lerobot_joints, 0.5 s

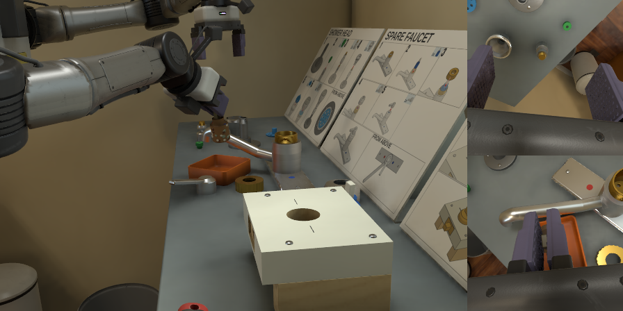R joints 64 60 -69 124 -118 41 19, 512 -170 144, 55 62 -57, 75 -66 0, 8. L joints 94 26 -81 94 -85 97 6, 536 73 226, 3 -6 -100, -89 -45 0, 94. Torso joints 376. Camera 465 -1090 294, 8 96 -26, 99 -9 -4
{"right_j1.pos": 63.8, "right_j2.pos": 60.5, "right_j3.pos": -69.4, "right_j4.pos": 124.3, "right_j5.pos": -117.8, "right_j6.pos": 41.2, "right_j7.pos": 19.2, "right_grip.pos": 8, "left_j1.pos": 94.4, "left_j2.pos": 26.0, "left_j3.pos": -80.8, "left_j4.pos": 94.3, "left_j5.pos": -85.4, "left_j6.pos": 96.8, "left_j7.pos": 5.7, "left_grip.pos": 100, "t1.pos": 375.6}

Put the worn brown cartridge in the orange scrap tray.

{"right_j1.pos": 62.2, "right_j2.pos": 60.6, "right_j3.pos": -70.8, "right_j4.pos": 123.7, "right_j5.pos": -118.7, "right_j6.pos": 38.8, "right_j7.pos": 17.7, "right_grip.pos": 0, "left_j1.pos": 94.5, "left_j2.pos": 26.0, "left_j3.pos": -80.8, "left_j4.pos": 94.3, "left_j5.pos": -85.4, "left_j6.pos": 96.8, "left_j7.pos": 5.8, "left_grip.pos": 100, "t1.pos": 375.4}
